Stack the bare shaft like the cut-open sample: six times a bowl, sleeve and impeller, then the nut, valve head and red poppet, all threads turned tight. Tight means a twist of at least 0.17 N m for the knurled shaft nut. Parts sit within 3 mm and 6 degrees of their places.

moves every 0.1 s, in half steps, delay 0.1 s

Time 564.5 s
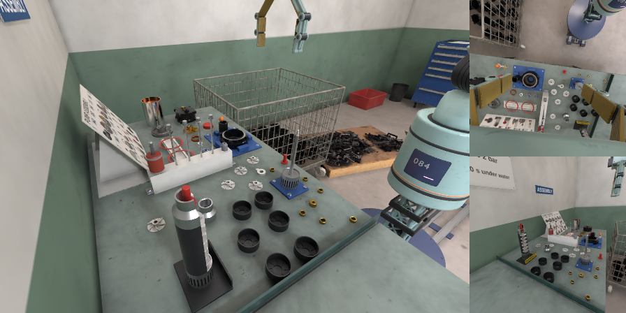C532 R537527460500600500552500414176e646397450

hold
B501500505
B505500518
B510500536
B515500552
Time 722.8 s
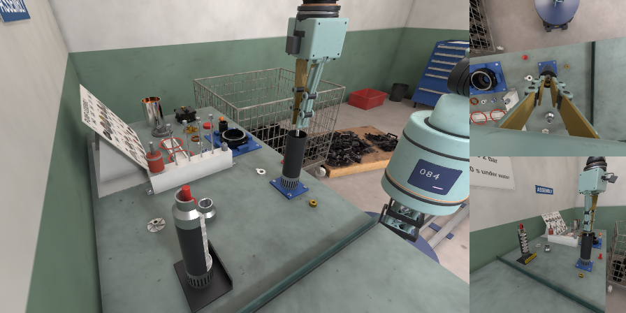C532 R546562396500600500527500404017e632400418

R502520501
R500520500
R500518500
R500512500
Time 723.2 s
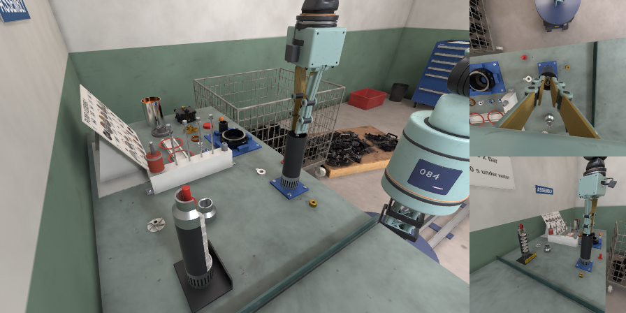C532 R546567396500600500528500404017e630401417

hold
hold
R500500500500500500510
R500500500500500500506
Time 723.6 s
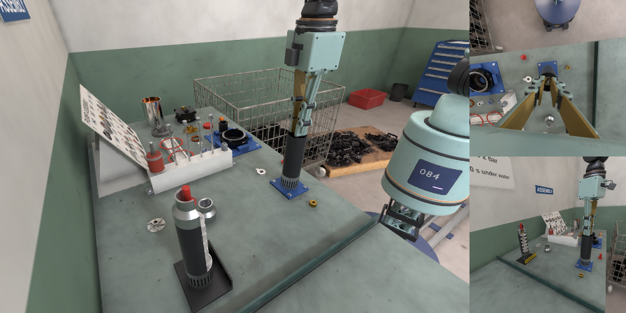C532 R546568396500600500528500404017e629402417

hold
hold
R500496500
R500478500
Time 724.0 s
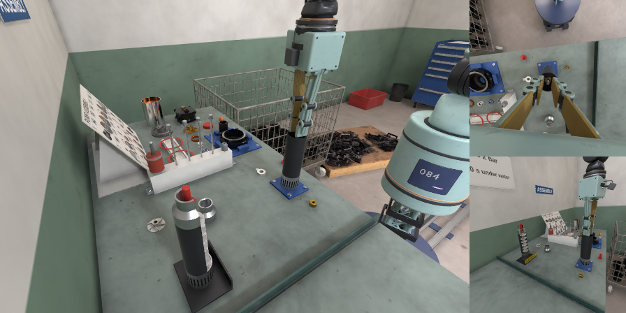C532 R546568396500600500528500404023e629402417

R496460498500500500508
R482458491
R459470483500502500500
R435490473
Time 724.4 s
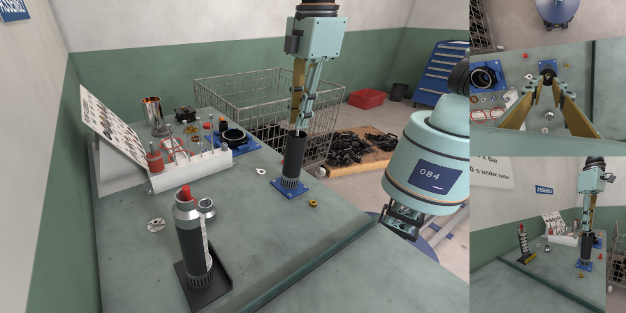C532 R544561395499600500528500404031e632400417

R417506465
R405522462500502500500
R402530462
R405534462499504502500
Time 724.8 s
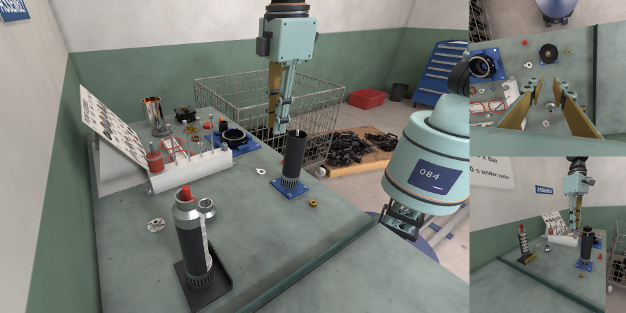C532 R526562388501600501526500404031e620407413

R403538461
R405542462498502504500
R405544462
R407544462497502505500
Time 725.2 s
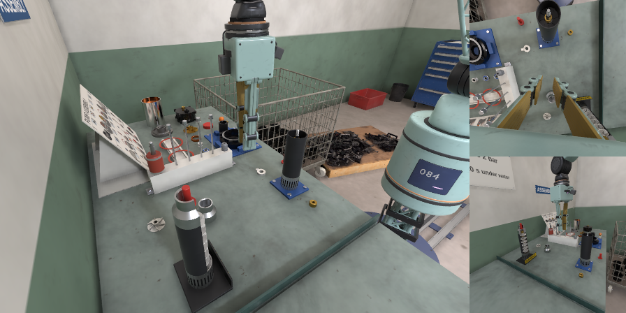C532 R506570380502600501525500403031e603421407

R405544462499504506500
R407546462
R407550462
R409552463497502505500
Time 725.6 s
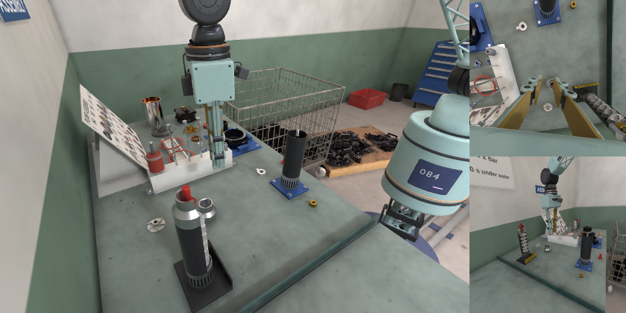C532 R489578373502600501523501403031e587437401

R409552463
R410554464497502505500
R410556464499502506500
R413556463499504506500
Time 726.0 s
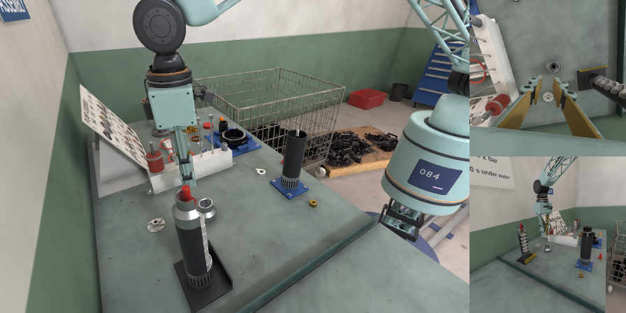C532 R467589365502600501521500402031e572458396

R417556465
R424558469
R431560473498502504500
R448552479
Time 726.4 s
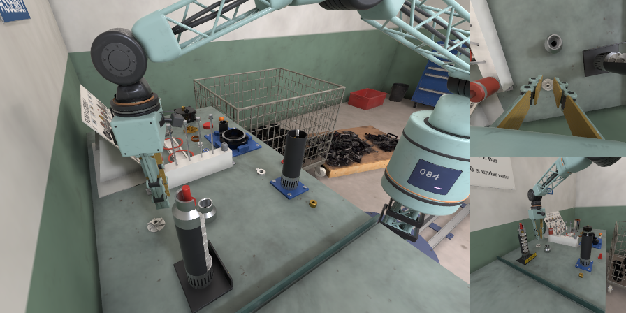C532 R452599359502600501520500402031e560484391

R465546489
R483526493
hold
hold
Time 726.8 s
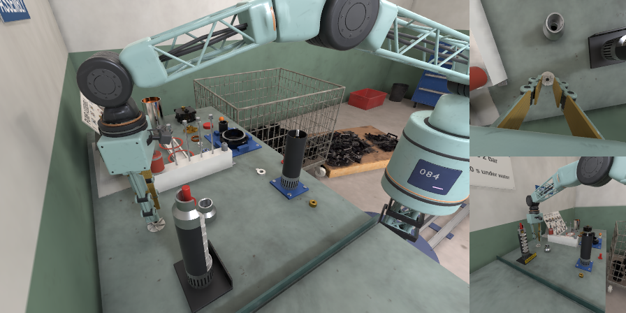C532 R445608355501600500519500402031e554501389

hold
R497516501499498502500
R497532501
R497540501
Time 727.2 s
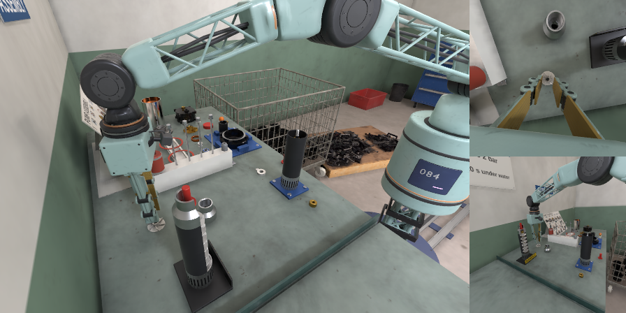C532 R444609355500600500520500402031e555500390

R500536500
R500524500
R500516500
R500506500
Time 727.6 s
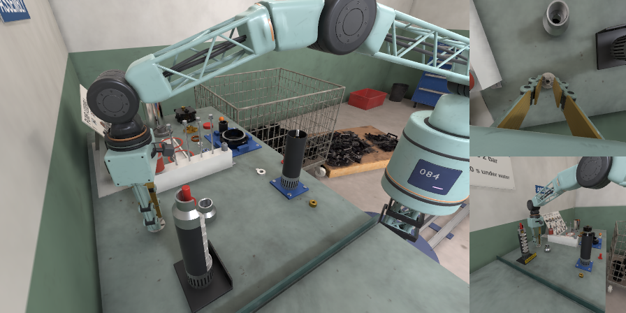C532 R444616356500600500520500402031e554503389

hold
hold
R500500500500500500478
hold
hold
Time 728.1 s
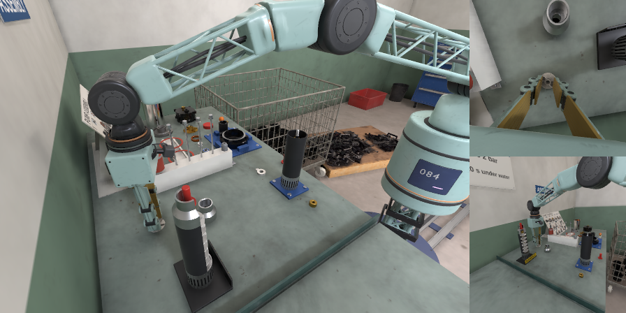C532 R444617356500600500520500402031e554503389

hold
hold
hold
R500496500
R502480501
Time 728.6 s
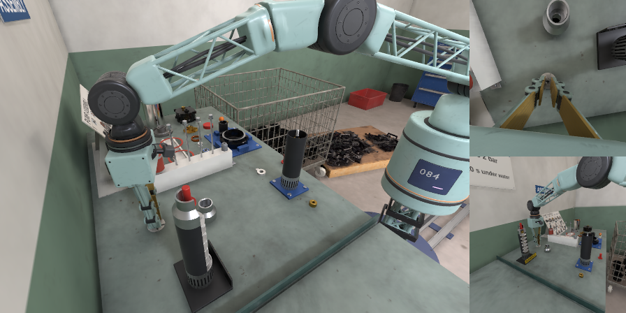C532 R444617356500600500520500402015e554503389

R508458502500498500500
R527440509500496500500
R547432518500494500500
R563432526501492498500
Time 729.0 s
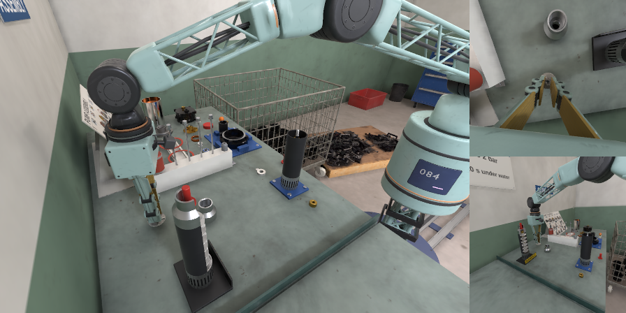C532 R446610356499600500521500402015e556495390

R570434530501490498500
R576442531502490496500
R583442532502488496500
R584446533501488494500
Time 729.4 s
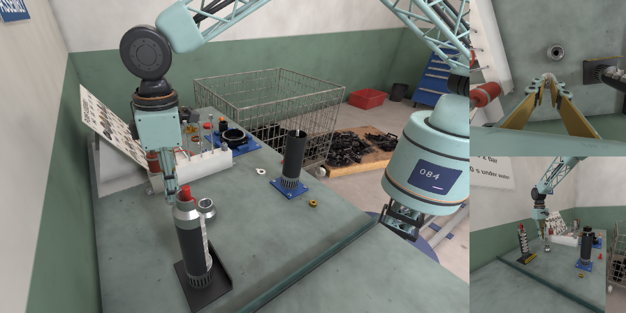C532 R461596362497600499528500404015e567466394

R583446535501490494500
R583450535501490494500
R586450534503490495500
R588452535503490495500
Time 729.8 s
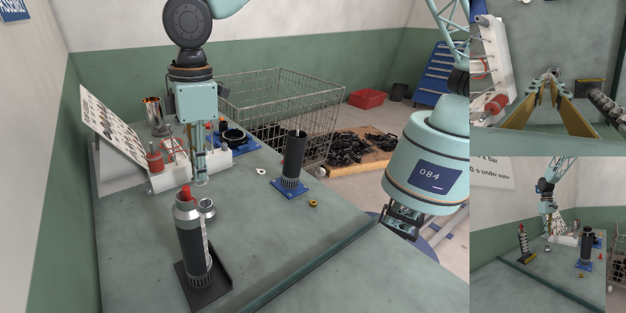C532 R477587369497600499535500406015e581445400

R588454535503488495500
R586456534501488494500
R588456535501490494500
R588458535503490495500
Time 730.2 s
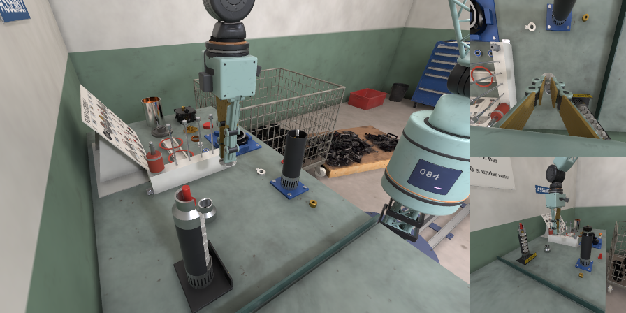C532 R496577376497600499542500409015e596427405

R590460536503490495500
R588462535503490495500
R589462537501490494500
R589464537500488496500
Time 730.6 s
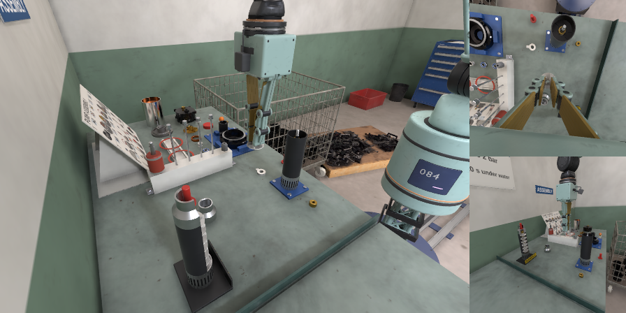C532 R517567384498600500550501413015e611413410

R591468538502488496500
R588474535503490495500
R581482531503492495500
R562496524501494494500
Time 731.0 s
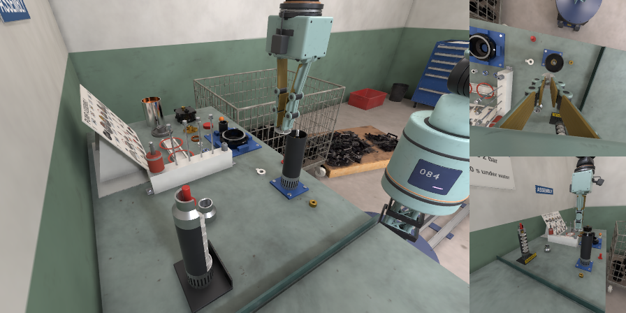C532 R534561391497600499556501417015e628402416

R539508516
R516510508
R505506503502500496500
hold
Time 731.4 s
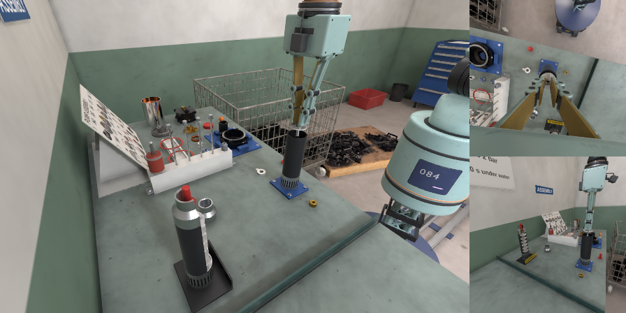C532 R546560396499600499559500419015e634399418

hold
R496510498
R496520498
R498526499
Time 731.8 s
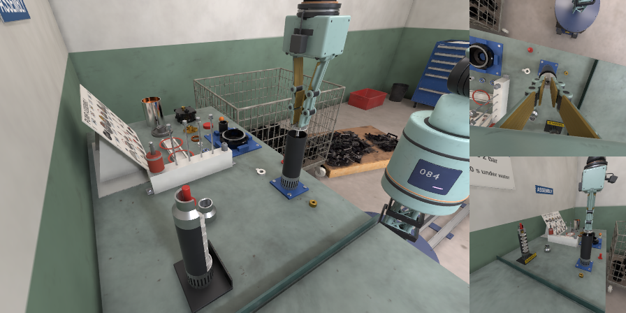C532 R546561396500600500559500419015e633399418

R500522500
R500520500
R500520500500500500510
R500514500500500500506
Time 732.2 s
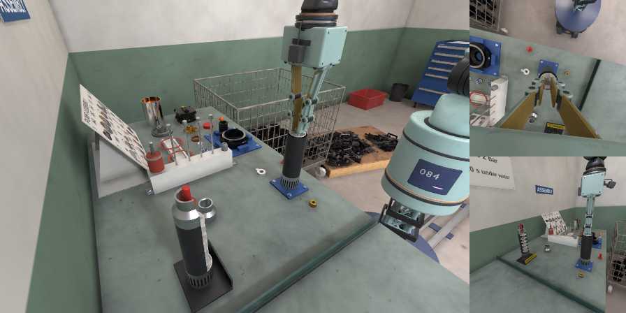C532 R546566396500600500559500419015e630401417

hold
hold
R500498500
R500492500
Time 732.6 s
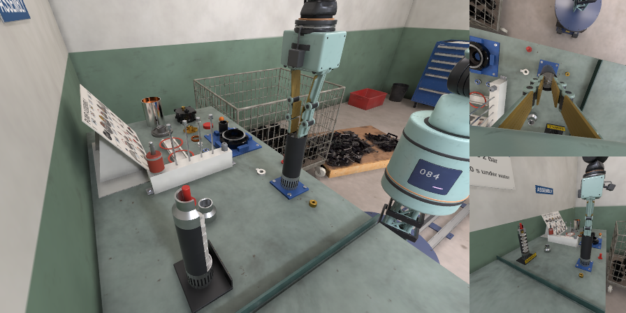C532 R546568396500600500559500419022e629402417

R500486500500500500491
hold
hold
R500506500
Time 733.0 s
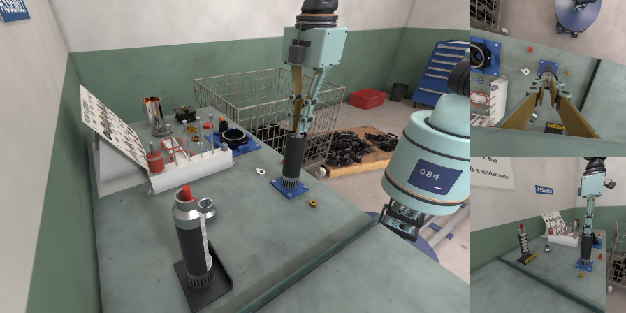C532 R546566396500600500559500419013e630401417

R500514500
R500518500
R500516500
R500508500
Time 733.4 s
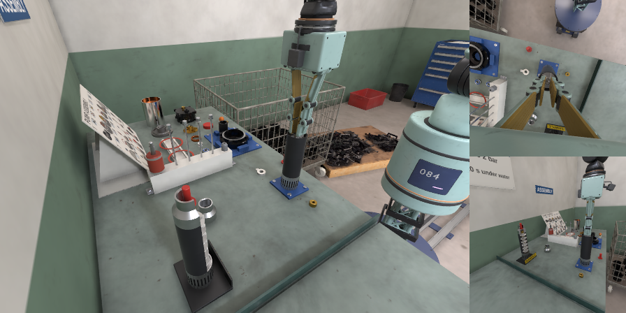C532 R546568396500600500559500419013e628402417

hold
hold
R500488500
R501464498500500500522
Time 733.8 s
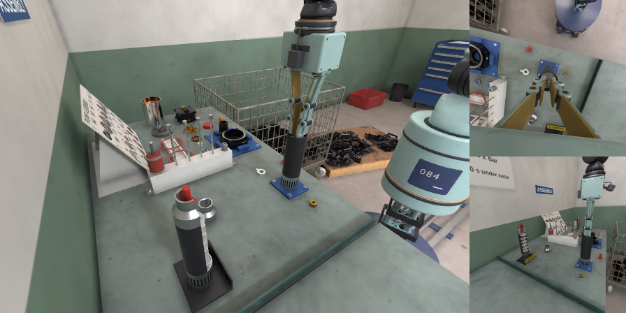C532 R546569396500600500559500419013e628402417

R505434494500496500500
R510422485500494500500
R519432472500492500500
R529454458500492500500
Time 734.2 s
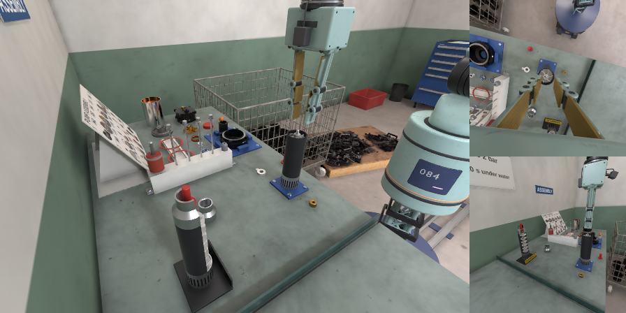C532 R548555394499600500561500421035e636398418

R533486450501492498500
R534516448501492498500
R530550450499492497500
R529576457498492499500
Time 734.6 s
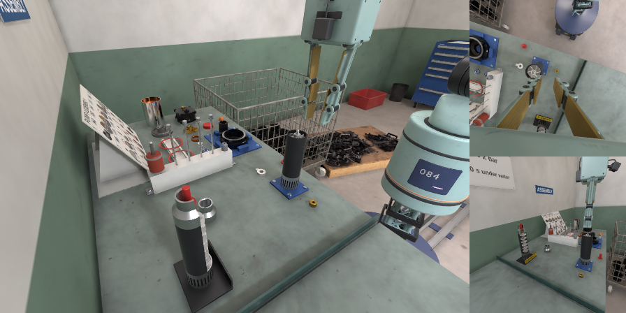C532 R554554383499600501566501425035e642396414

R522592466498490499500
R518598474498490499500
R512598481498490499500
R510600485497490501500
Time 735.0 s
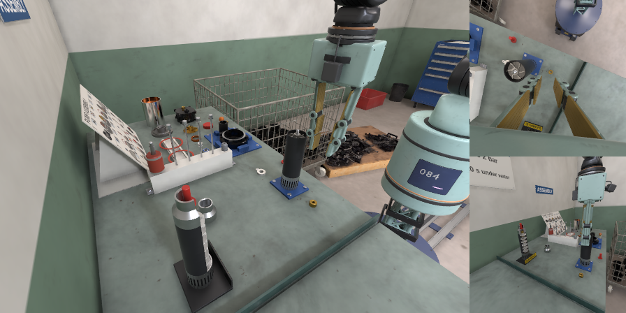C532 R559574376500600501571501429035e634401407

R507600490497490501500
R505600494497490501500
R503594495497490501500
R504584497497492501500
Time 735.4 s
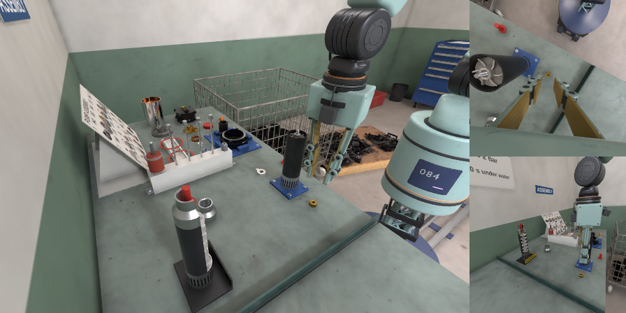C532 R560595374501600501576500435035e620410400

R503564499499496502500
R502544501
R500520500
R500506500
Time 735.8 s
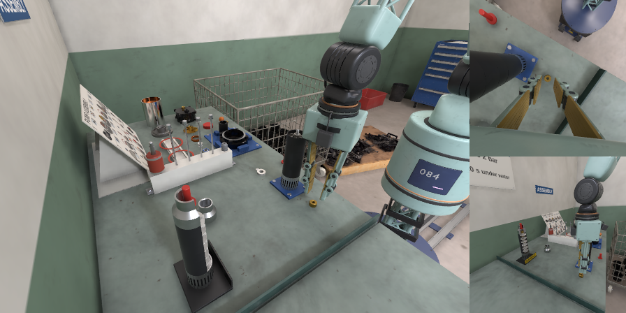C532 R561608374500600500578500437035e610418395

R500500500
hold
R500502500
R500516500
R500532500
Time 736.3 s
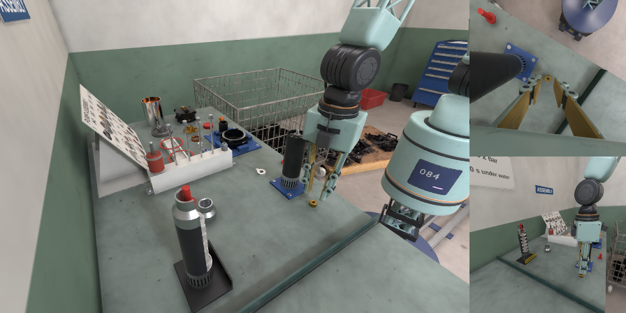C532 R561608374500600500578500437035e610418395

R500542500
R500540500
R500530500
R498518499
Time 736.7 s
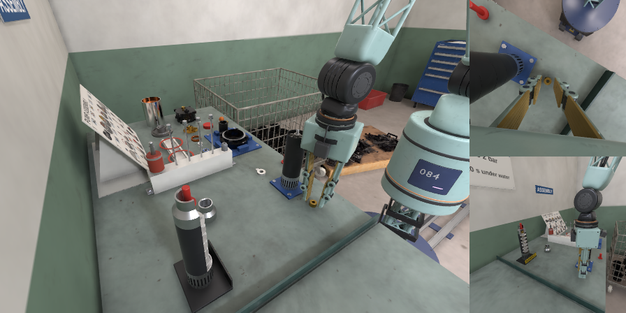C532 R561616374500600500578500437035e604423393

hold
R500502500
hold
R500500500500500500478
hold
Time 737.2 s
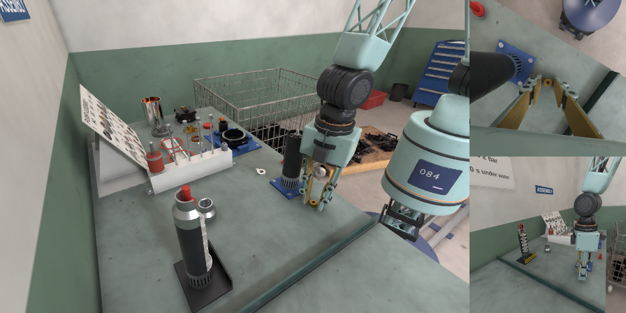C532 R560618374500600500578500437035e603425392

hold
hold
hold
hold
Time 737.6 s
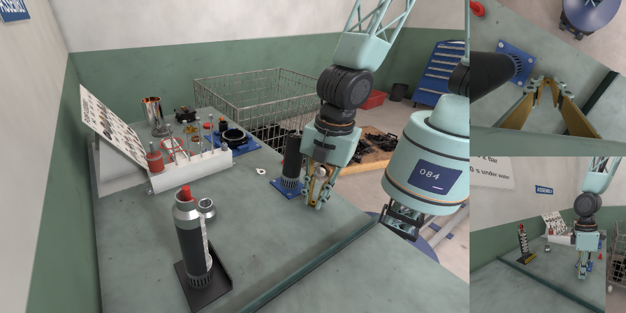C532 R560618374500600500578500437021e603425392

R500488500
R500468500500498500500
R502454501500492500500
R500452500500480500500
R499456502501472498500
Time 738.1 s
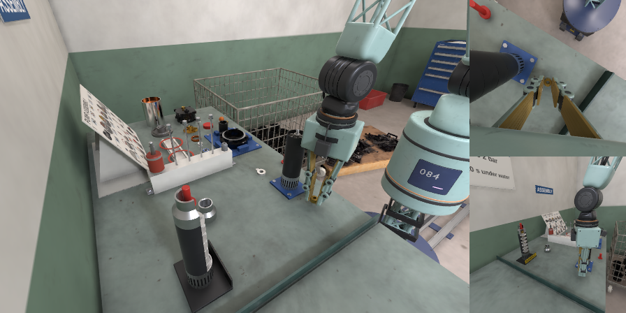C532 R561613374499600500579501439021e607421394

R499458502501468498500
R499458502500466500500
R497458501500464500500
R499458502501464498500
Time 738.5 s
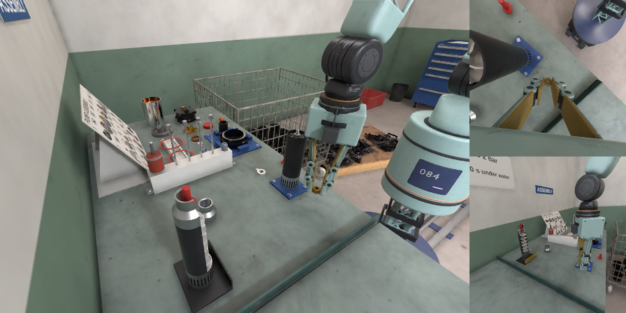C532 R560603374499600500591500459021e613415397

R499460502501464498500
R498460504500464500500
R498460504500466500500
R495458504500466500500
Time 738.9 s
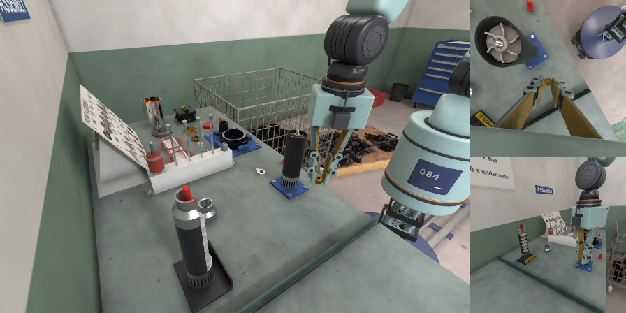C532 R560595375500600500598500482021e619411400

R495458504500464500500
R497458505501464498500
R497458505501466498500
R496460507500466500500
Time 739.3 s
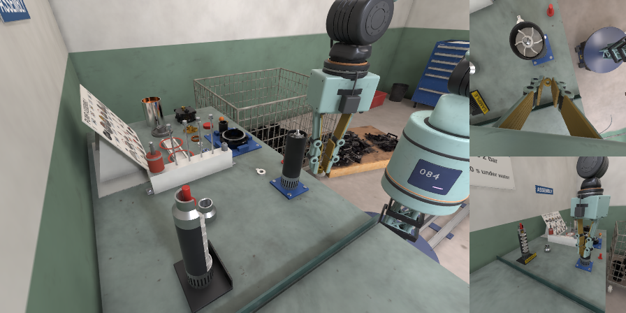C532 R559585376500600500599500512021e625406403

R494460508500464500500
R494460508500464500500
R494462508501466498500
R493460510500466500500
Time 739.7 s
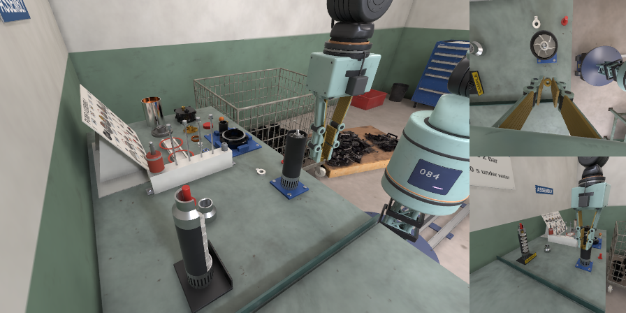C532 R559577377500600499594501535021e630403406

R494460512500464500500
R493462514500464500500
R490464515502466501500
R489464517503466499500
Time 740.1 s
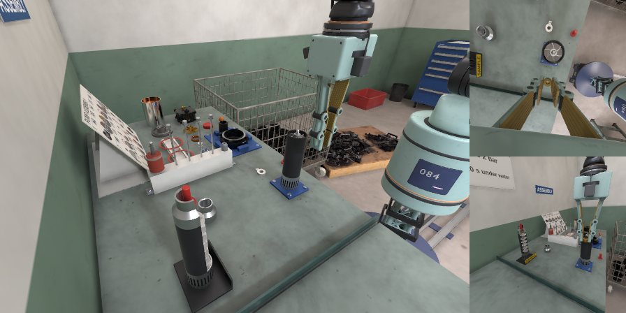C532 R557568380500600499579501561021e635400410

R487466520501464498500
R483470523500464500500
R483472525500466500500
R482478529502466501500
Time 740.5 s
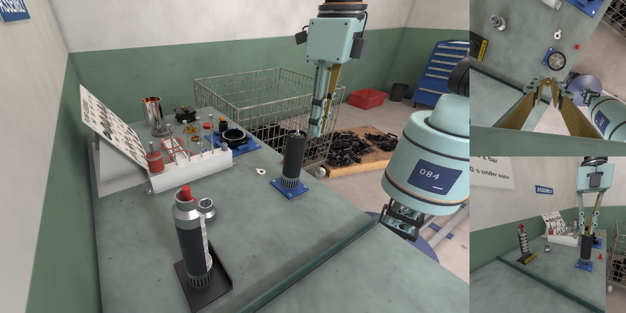C532 R554561384500600499560500580021e638398413

R479486532502464501500
R476496533502464501500
R478506534502466501500
R480516530500472500500
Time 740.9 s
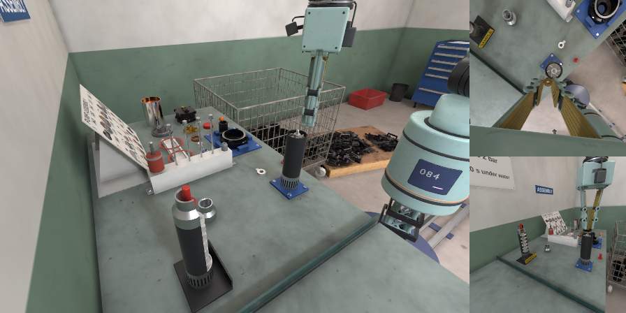C532 R550557390500600499540500591021e637398416

R484524526502486501500
R490522515502496501500
R497512505
R499500502
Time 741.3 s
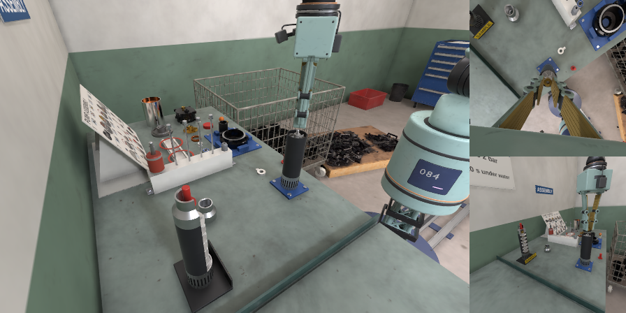C532 R547561396501600499525500597021e632400418

R500498500
hold
R500504500
R500510500
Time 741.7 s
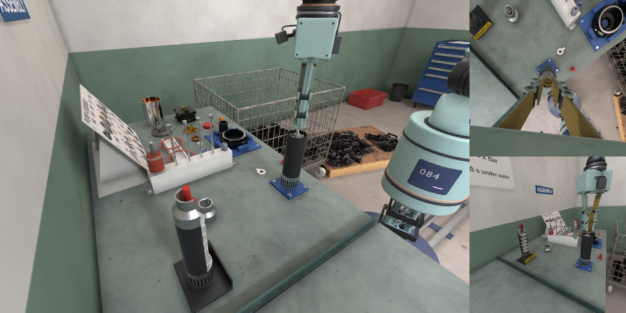C532 R546562396500600500525500597021e633400418

R500514500
R500514500
R500514500
R500516500
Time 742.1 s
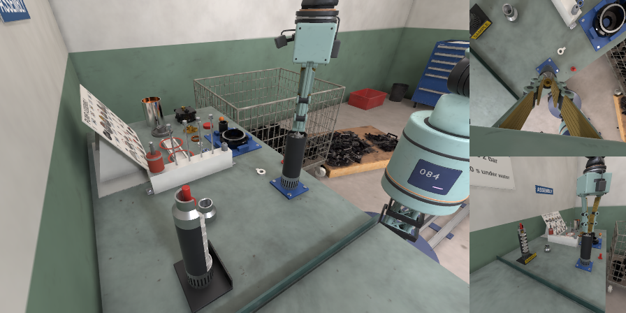C532 R546564396500600500525500597021e631400417

R500512500
hold
hold
R500504500500534500500
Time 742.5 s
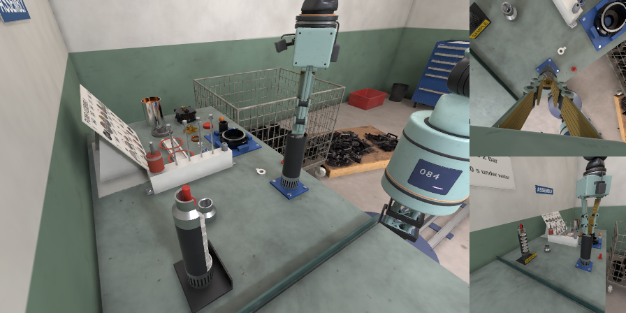C532 R546566396500600500525500597021e630401417

R500504500500568500500
R500504500500582500500
R500504500500582500500
R500504500500582500500
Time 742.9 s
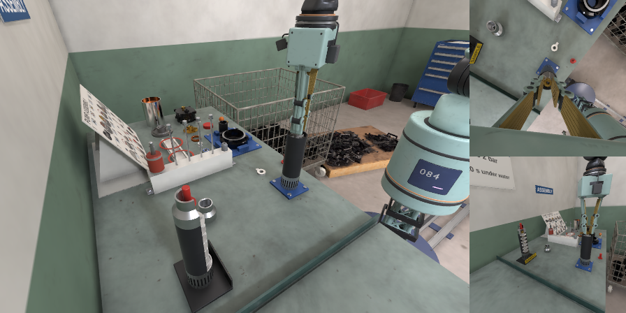C532 R546566396500600500560500580021e630401417

R500504500500584500500
R500502500500584500500
R500502500500582500500
R500502500500582500500
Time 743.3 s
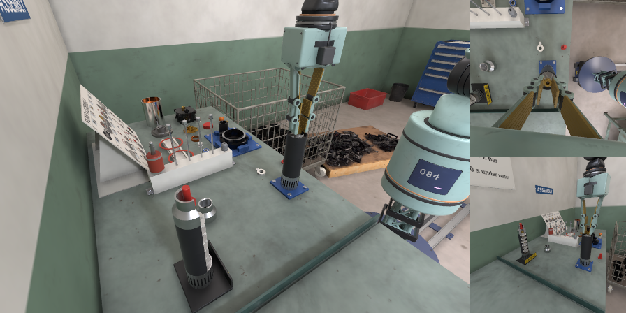C532 R546566396500600500595500531021e630401417

R500502500500582500500
R500502500500584500500
R500502500500582500500
R500502500500582500500
